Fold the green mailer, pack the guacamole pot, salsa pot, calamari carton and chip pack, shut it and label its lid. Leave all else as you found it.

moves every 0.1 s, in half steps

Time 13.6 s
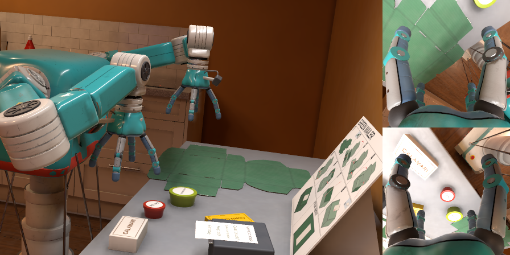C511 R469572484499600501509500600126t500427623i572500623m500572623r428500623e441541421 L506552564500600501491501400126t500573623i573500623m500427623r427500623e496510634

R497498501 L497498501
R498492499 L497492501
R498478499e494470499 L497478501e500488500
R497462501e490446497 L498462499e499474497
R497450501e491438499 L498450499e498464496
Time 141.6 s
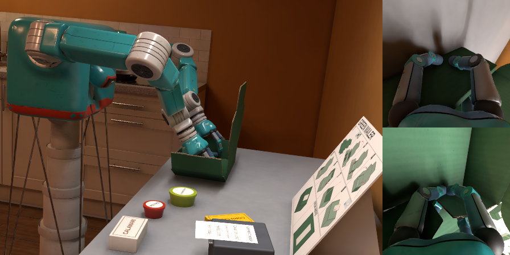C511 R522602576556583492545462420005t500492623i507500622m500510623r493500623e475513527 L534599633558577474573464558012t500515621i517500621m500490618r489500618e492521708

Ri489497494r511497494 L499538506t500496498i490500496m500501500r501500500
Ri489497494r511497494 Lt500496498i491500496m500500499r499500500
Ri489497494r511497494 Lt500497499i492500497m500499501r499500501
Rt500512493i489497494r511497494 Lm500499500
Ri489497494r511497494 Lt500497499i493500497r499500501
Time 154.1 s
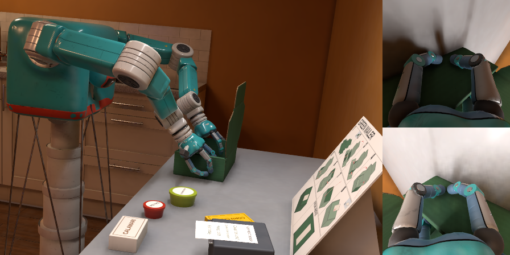C511 R521599574563578500456536582024t500488620i512500621m500525621r483500620e470519516 L534599633557577472575466557022t500518622i518500622m500482621r482500621e492521708

R500520500r501500500
R500528500
R500534500t500500501i497500499
R500536500
R501536498
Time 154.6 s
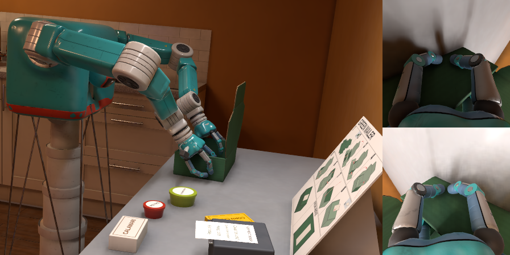C511 R521600575562578500456535583025t500487621i512500621m500526621r483500621e470519516 L534599633557577472575466557022t500518622i518500622m500482621r482500621e492521708

R501538498
hold
hold
R499528497i497500499 L500532507i498500499
R499520497t500501500i499500500 L500524507i499500500
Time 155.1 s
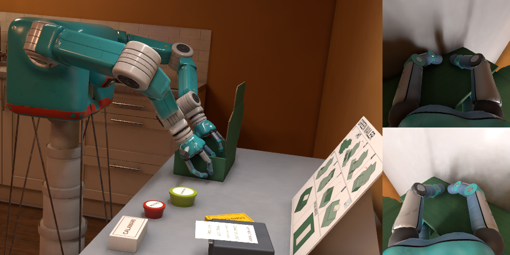C511 R521601575561579501455534582026t500487622i512500622m500526621r483500621e470519516 L533599633557577472575466557022t500518622i518500622m500482621r482500621e492521708

R502512497t500499500i501500500m500501500r499500500 L500516507t500501500i501500500m500499500r499500500
R502506497t500497500i503500500m500503500r497500500 L500510507t500503500i503500500m500497500r497500500
R499500497t500496500i504500500m500504500r496500500 L500504507t500504500i504500500m500496500r496500500
R499494497t500492500i508500500m500507500r493500500 L500498507t500507500i507500500m500493500r493500500
R499486497497502498500t500481501i520500501m500518502r484500502 L501490505505498496500t500515501i517500501m500485502r485500502
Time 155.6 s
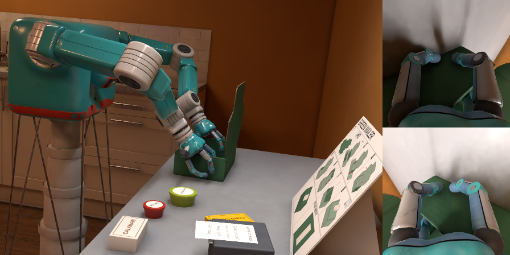C511 R522599575562578500455536582037t500481622i518500622m500531621r478500621e470519516 L534598633558576472574464557033t500523622i523500622m500477621r477500621e491521710

R497478501493506503500t500475501i526500501m500530501r476500502 L502480504513496498500t500522501i523500501m500477502r477500502
R495468504491508511500t500471501i530500501m500535500r470500502 L501468498515494506500t500527501i527500501m500471502r471500502
R494458506492508521500t500477500i525500500m500523499r475500501 L498456499517494515500t500521500i522500500m500477500
R492438505496506535500m500509500r486500500 L495436501519496527500t500513500
R489420503501504545500i509500500m500498501 L489420503518496541500r494500499
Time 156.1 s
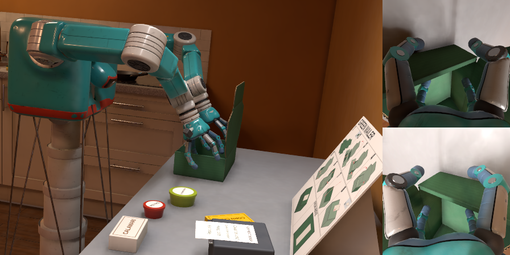C511 R520587575544589491453531583104t500447623i552500623m500564623r446500623e472508519 L533586634547588487577467555093t500553623i553500623m500447623r447500624e493509703

R483416501507504544500m500494501r498500500 L483418506514494543500
R476420502510508538500m500492500r499500500 L478422510510490541500
R462432489514520534500 L470432526504480537500
R447436475518532529500e470466461 L464436544498466534500
R432442462520548526500e456466446 L456442562493450531500
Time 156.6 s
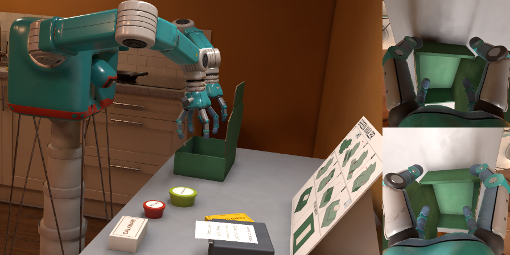C511 R509568572512599499465505593097t500446623i555500623m500555623r445500623e467495514 L525567641514599496571493570095t500554623i555500623m500446623r446500623e491495706

R420448450522562522500 L450446580490438529500e473468580
R405456436524574519500 L444454597487426525500e458470605
R401460432524578514500 L441460602485422521500e444470613
R433476456515552506500 L457476568490448513500e458482575
R474492485505520503500 L482490526497480505500e484498527
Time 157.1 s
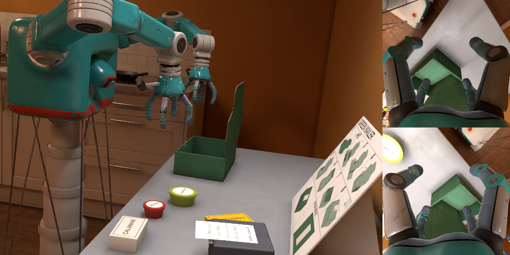C511 R488558558504599514521486597096t500446623i555500623m500555623r445500623e445488494 L512557663500599488522512597095t500554623i555500623m500446623r446500623e480488731

hold
R503502499
L498498499500500500500
hold
R497498501
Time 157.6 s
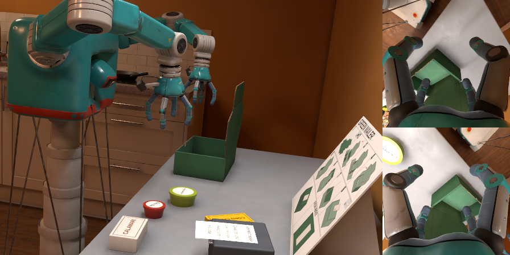C511 R488559558503599514521486597096t500446623i555500623m500555623r445500623e445488493 L512557663499599488522512597095t500554623i555500623m500446623r446500623e480488731

R496496500
R493494500
hold
R497498501
hold
